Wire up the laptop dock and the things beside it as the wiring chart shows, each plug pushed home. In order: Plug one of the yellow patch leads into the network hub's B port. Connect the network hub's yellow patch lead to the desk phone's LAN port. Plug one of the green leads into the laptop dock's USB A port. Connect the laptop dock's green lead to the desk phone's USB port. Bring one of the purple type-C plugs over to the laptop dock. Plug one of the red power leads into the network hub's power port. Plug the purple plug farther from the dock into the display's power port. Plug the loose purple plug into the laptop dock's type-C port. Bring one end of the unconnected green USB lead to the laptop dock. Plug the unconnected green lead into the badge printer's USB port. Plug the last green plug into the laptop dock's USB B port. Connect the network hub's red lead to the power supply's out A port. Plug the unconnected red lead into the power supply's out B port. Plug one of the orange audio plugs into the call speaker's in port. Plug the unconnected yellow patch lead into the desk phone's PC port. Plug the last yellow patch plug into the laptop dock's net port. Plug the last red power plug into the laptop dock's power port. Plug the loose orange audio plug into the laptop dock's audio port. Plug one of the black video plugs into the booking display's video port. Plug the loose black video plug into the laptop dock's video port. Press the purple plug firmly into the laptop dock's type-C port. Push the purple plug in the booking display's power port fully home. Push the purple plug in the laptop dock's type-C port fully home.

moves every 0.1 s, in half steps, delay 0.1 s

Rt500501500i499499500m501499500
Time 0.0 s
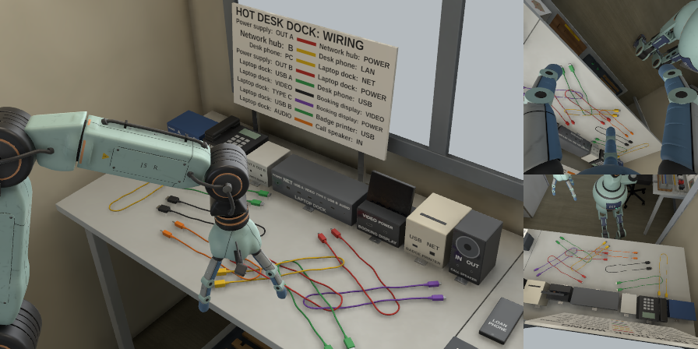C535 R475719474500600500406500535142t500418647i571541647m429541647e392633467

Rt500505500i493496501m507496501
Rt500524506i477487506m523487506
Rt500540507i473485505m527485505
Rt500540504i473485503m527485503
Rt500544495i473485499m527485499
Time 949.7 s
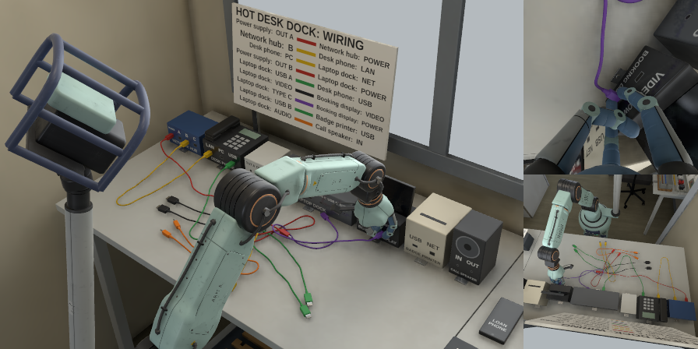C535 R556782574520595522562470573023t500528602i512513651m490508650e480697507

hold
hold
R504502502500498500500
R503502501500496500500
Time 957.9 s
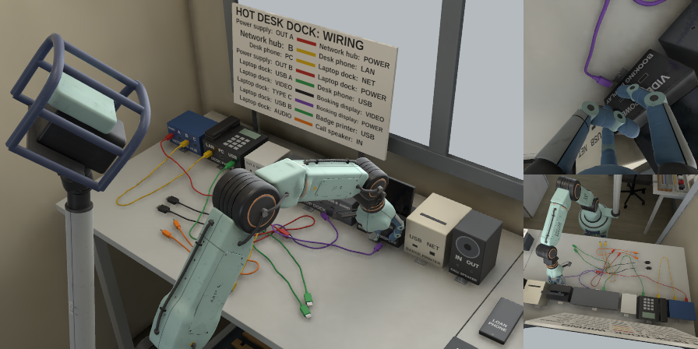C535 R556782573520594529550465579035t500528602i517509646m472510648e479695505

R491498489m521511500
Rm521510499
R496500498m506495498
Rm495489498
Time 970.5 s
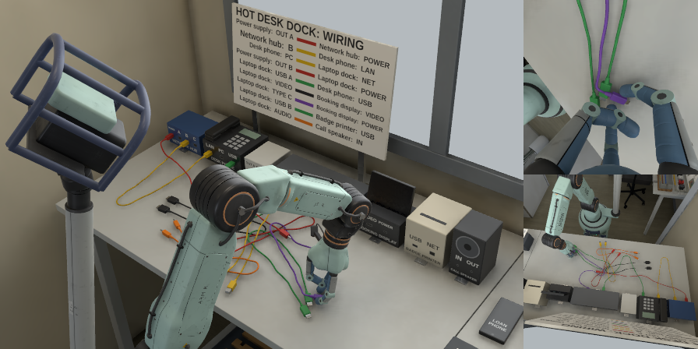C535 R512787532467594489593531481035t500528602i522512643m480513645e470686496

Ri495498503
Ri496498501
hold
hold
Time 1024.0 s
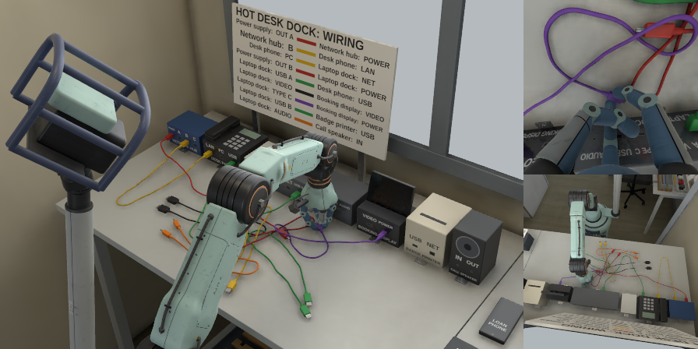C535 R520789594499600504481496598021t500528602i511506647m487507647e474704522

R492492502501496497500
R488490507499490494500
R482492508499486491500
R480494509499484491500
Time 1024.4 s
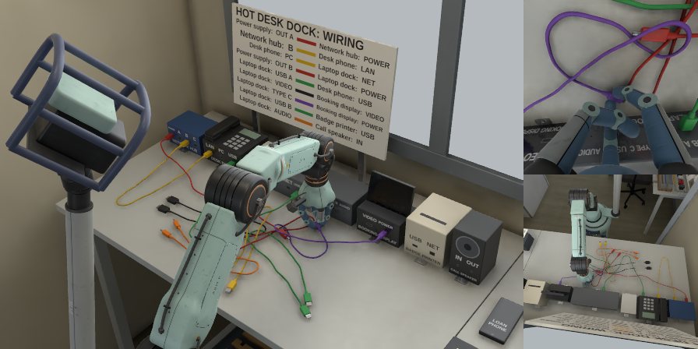C535 R518787595501600503477497597021t500528602i511506647m487507647e473703521

R482494508499482491500
R480496509499482491500
R479498508500486493500
R482500508501490495500
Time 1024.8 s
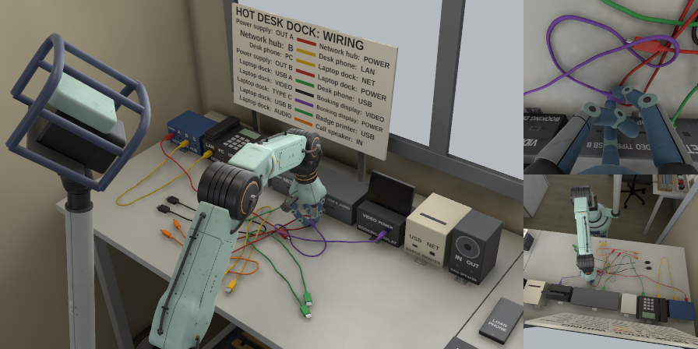C535 R514786597508600504465499594021t500528602i511505647m487507647e469700521

R488502507501494497500
R493502504
hold
hold
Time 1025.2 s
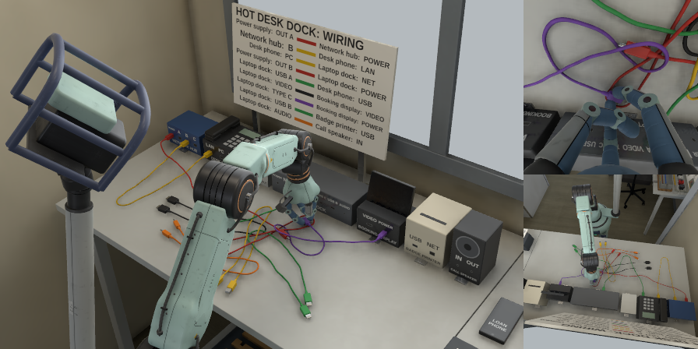C535 R511786598510599504460500592021t500528602i511505647m487507647e468699521

hold
hold
hold
R500500500499500498500
R500502500496502498500
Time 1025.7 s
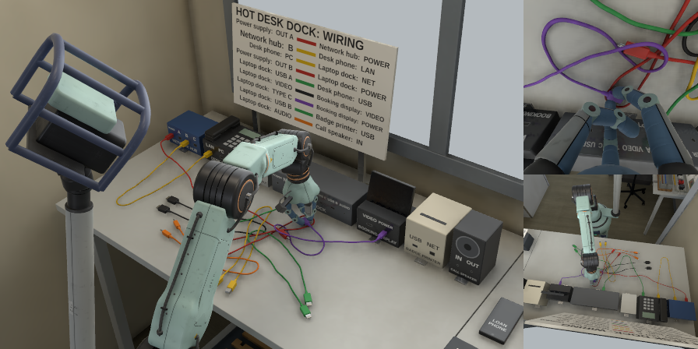C535 R511786598510599505460500592021t500528602i511505647m487507647e468699521

R498504501492502493500
R498504501488502491500
R498504501489502490500
R499502503491504492500
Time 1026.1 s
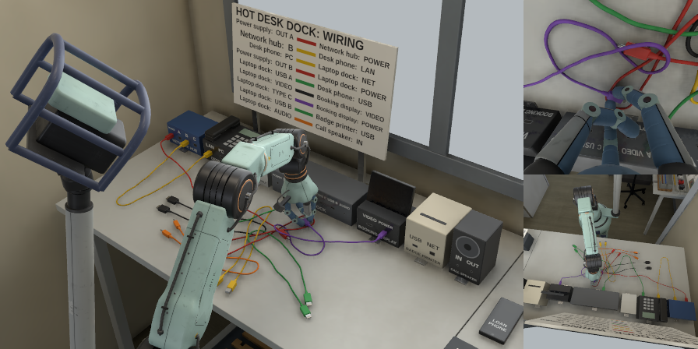C535 R511787598514599499461507592021t500528602i511505647m487507647e467701523

R500502500493502495500
R500504500
hold
hold
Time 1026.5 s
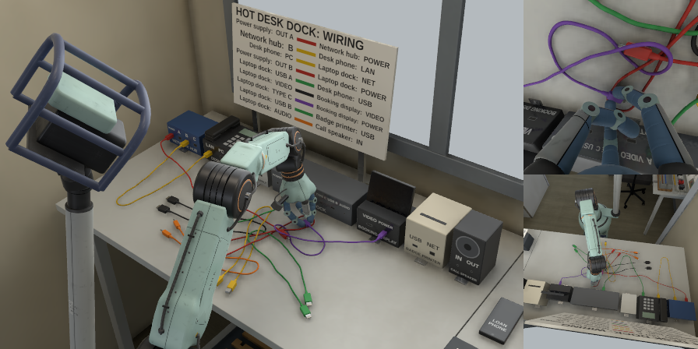C535 R511787598518598493463513592021t500528602i511505647m487507647e467703525

hold
hold
Ri506504500m496503500
Ri510506500m493504500
Ri512507499m491505500
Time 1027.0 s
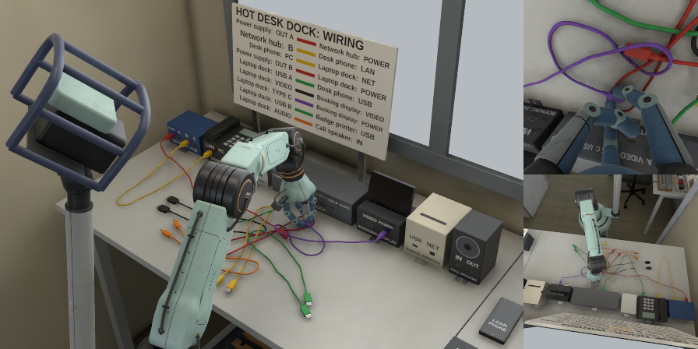C535 R511788598518598493463513592022t500528602i512506647m487507647e467703525

Ri507504500m495502500
Ri499500500m501500500
Ri495498500
hold
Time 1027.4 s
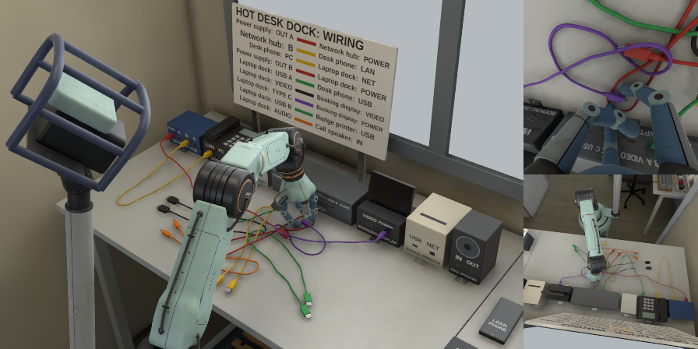C535 R511788598518598493463513592034t500528602i522512647m480511647e467703525

Rm502499500
hold
hold
Rm500500499
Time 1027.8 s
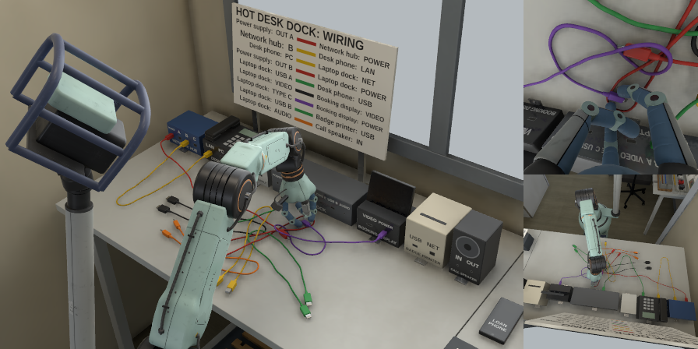C535 R511788598518598493463513592029t500528602i517510647m483510647e467703525

hold
hold
hold
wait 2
R500500500501500502500
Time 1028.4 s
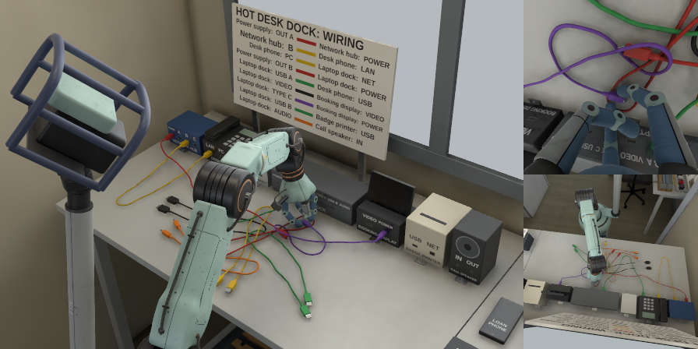C535 R511788598518598493463513592029t500528602i517510647m483510646e467703525

R502500499502496508500
R503500498503494512500
R505500497503494512500
R505500497503494512500
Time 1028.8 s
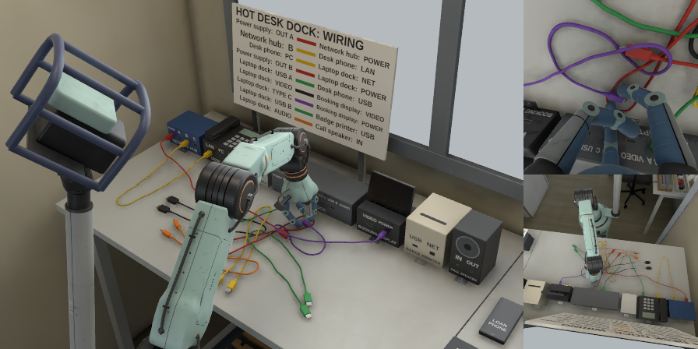C535 R511787598513599495459509591029t500528602i517510647m483510646e468703525

R503500498504494514500
R504500500504494514500
R504500500503492512500
R503500498503492512500
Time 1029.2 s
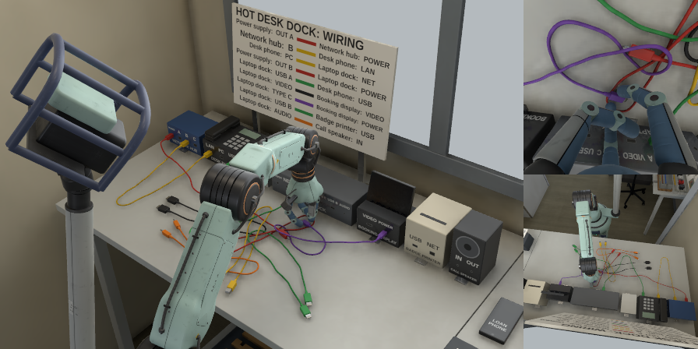C535 R512787598503600498454503589029t500528602i517510647m483510646e470704524

R503500498504494514500
R503502498503496510500
R502504499500498504500
R500504500
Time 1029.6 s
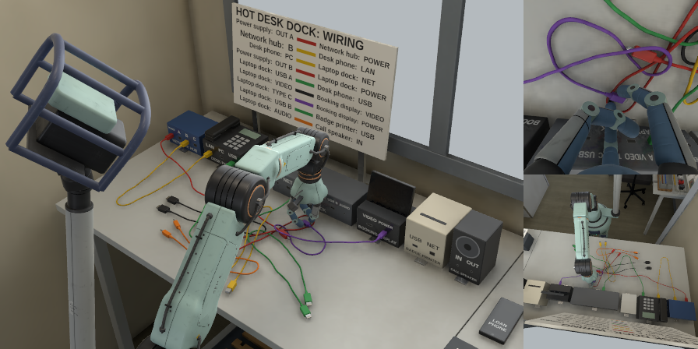C535 R512788597495600500451497587029t500528602i517510647m483510646e473705524

R500506500
hold
hold
hold
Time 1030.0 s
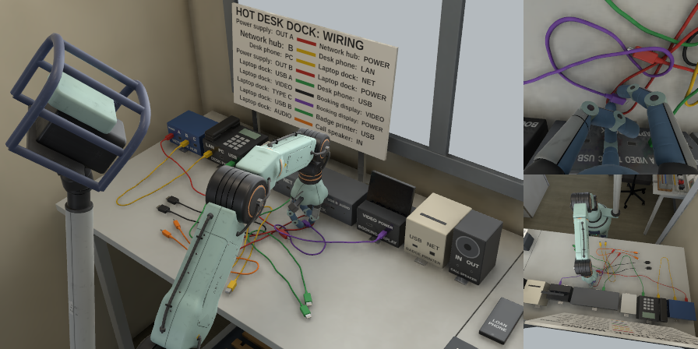C535 R512789597494600500451497587029t500528602i517510647m483510646e473706525

hold
hold
hold
R500500500501496502500
R501500502501492502500
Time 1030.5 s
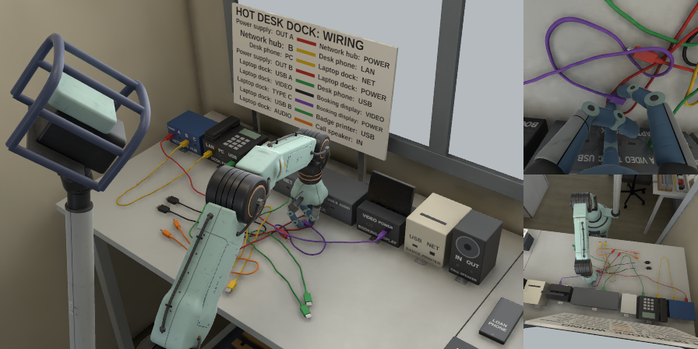C535 R512789597494600500451497587029t500528602i517510647m483510646e473706525

R501502502
hold
hold
hold
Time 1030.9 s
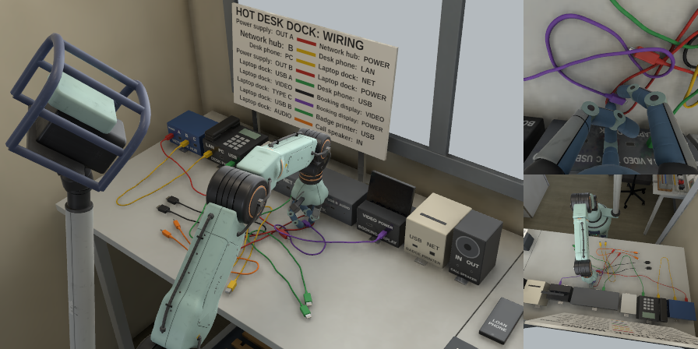C535 R512789598493600500448496585029t500528602i517510647m483510646e474706525

hold
hold
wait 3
Ri492495500m508495500
hold
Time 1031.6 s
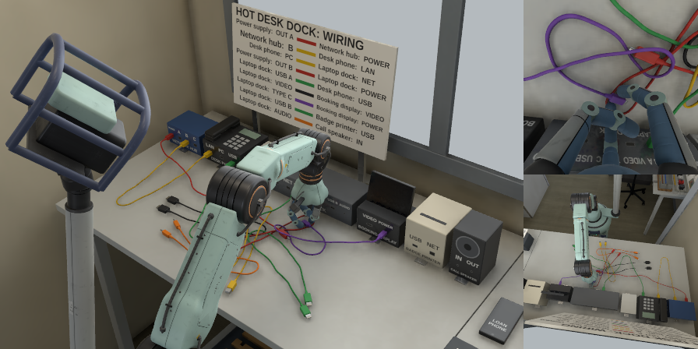C535 R512789598493600500448496585029t500528602i517510647m483510646e474706525

Rm507496500
Ri492497498m508496499
Ri488496497m511496498
Ri485496495m514495496
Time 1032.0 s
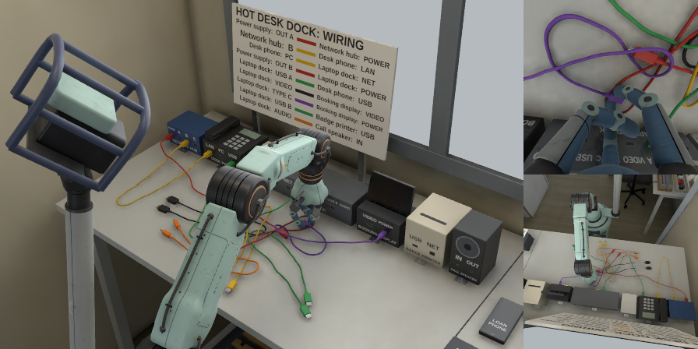C535 R512788598493600500448496585021t500528602i513506648m488506648e473706525

Ri482496492m516495493
Ri479496489m519495490
Ri478498488m519496489
Ri478500488m519499490
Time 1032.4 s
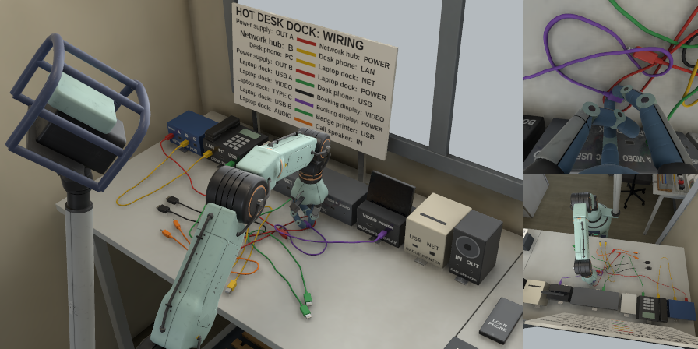C535 R512788598494600501448496585019t500528602i512504649m489504649e473706525

hold
hold
R500498500
R500492500
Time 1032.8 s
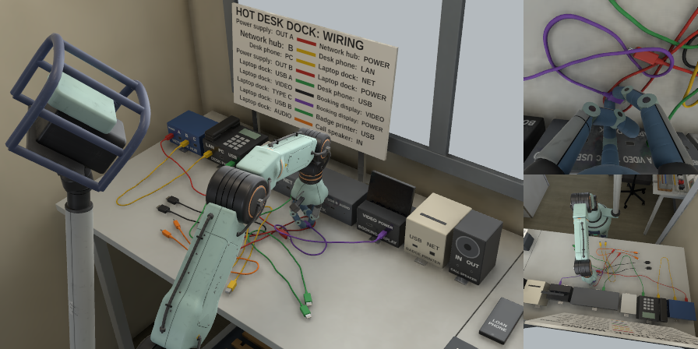C535 R512788598494600500448496585019t500528602i511505648m488505648e473706525

R502482499
R502476499502504499500
R503474498504520500500
R505478497504536500500
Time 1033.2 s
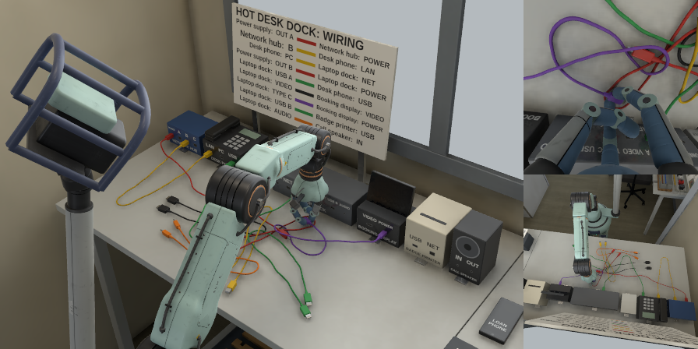C535 R512785597494600501449496586020t500528602i511506648m487505648e473705524

R508482498504544500500
R508484498506546499500
R508486498506546499500
R506488499506546499500
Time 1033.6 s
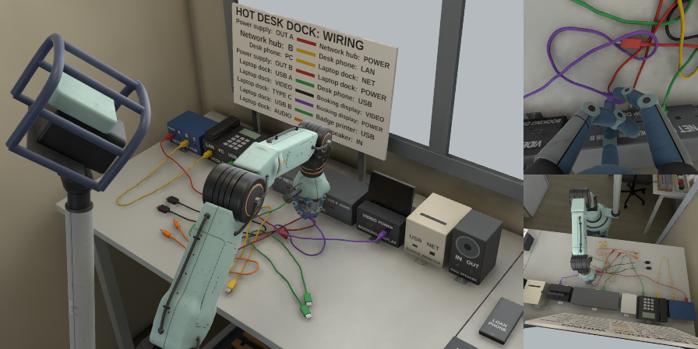C535 R514781597496600506477493597020t500528602i510506647m487505648e472701521

R507488500505546497500
R507488500507546496500
R507488500507546496500
R507488500504546495500
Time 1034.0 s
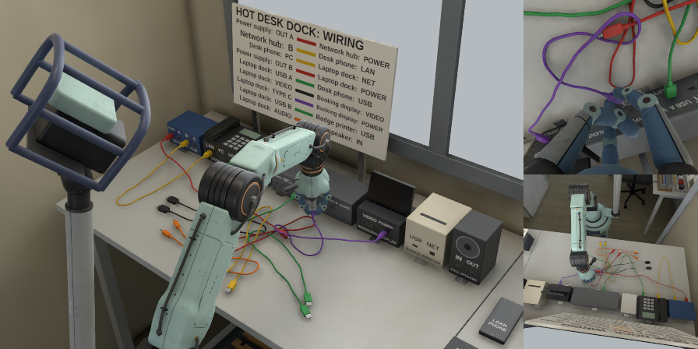C535 R516778597501599512512488599020t500528602i510506647m487505648e471698518

R507490500504548495500
R509490499504546495500
R509488499504542495500
R510488501502538496500
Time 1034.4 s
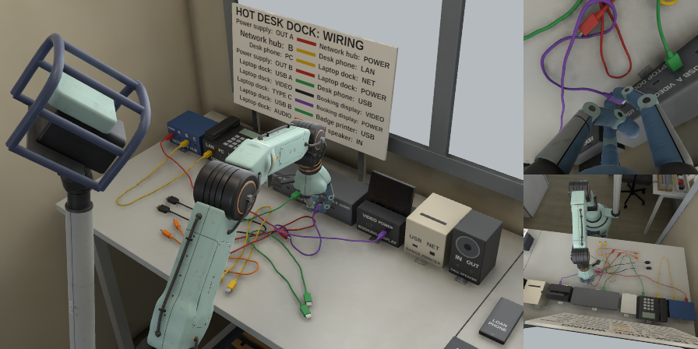C535 R518776597509599513546484588020t500528602i510506647m487505648e469696516

R510488501501530497500
R508490502501522497500
R507494500
R507496500
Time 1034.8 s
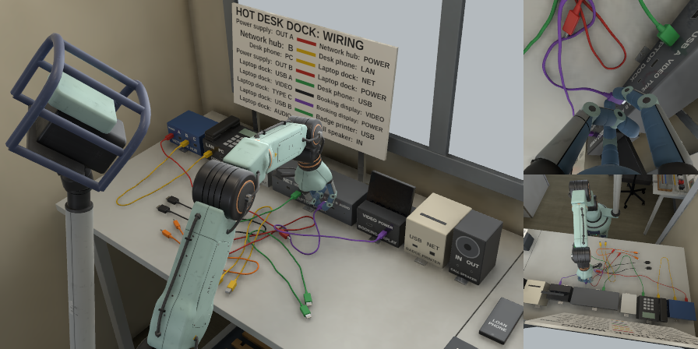C535 R520773597515598512564482574020t500528602i510506647m487505648e468696516

hold
R500498500
hold
hold
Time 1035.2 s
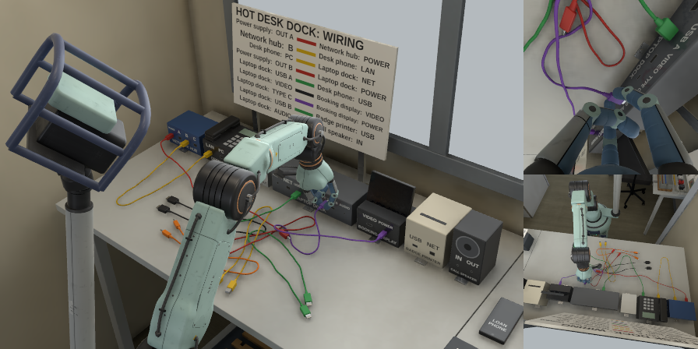C535 R521773597515598511565482574020t500528602i510506647m487505648e469696516

hold
R500500500500502500500
hold
R499502503
R498504504
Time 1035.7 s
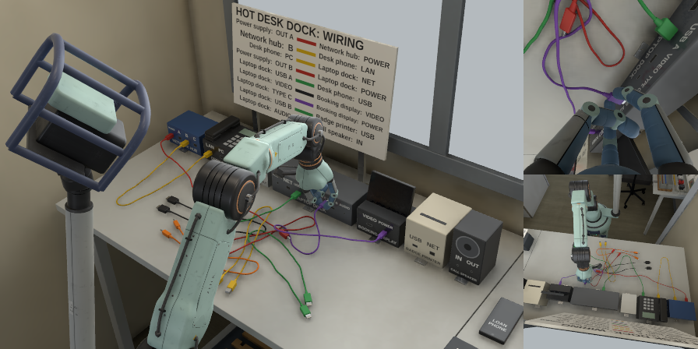C535 R521773597515598511566481573020t500528602i510506647m487505648e469696516

R494508506
R492512509
R489518513498498501500
R485524518
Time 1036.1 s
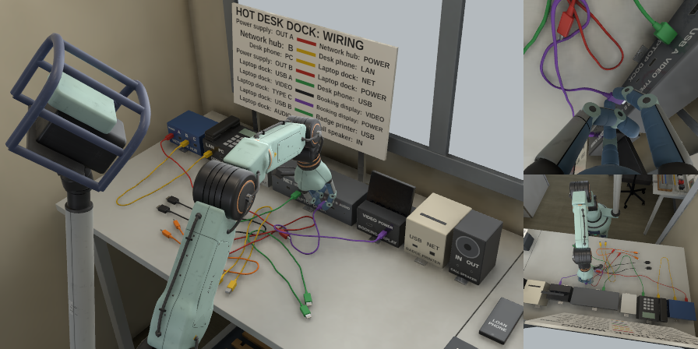C535 R520774599515598511566481573020t500528602i510506647m487505648e468697517

R484526521
R487524521498500501500
R492520518
R496516516
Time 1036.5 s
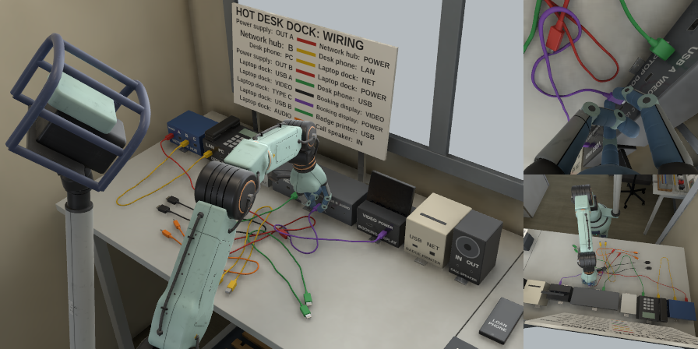C535 R517780603514598510565483574020t500528602i510506647m487505648e469700521

R496510514
R499506510
hold
hold
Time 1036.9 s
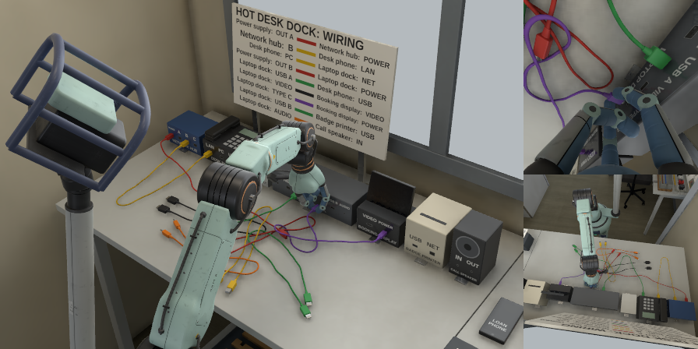C535 R516782606514599510565483574020t500528602i510506647m487505648e469703524

R500500500
hold
hold
hold
